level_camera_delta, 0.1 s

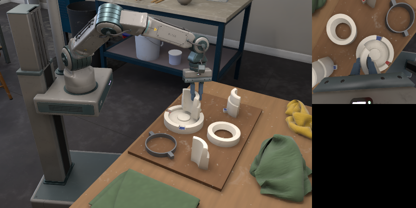R 175 679 1103, 2 98 -21, -99 -1 -14, 20. Base. Camera 1615, 0 54 84, 100 -1 0

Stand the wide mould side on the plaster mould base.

R499504500500500500480 B500500500
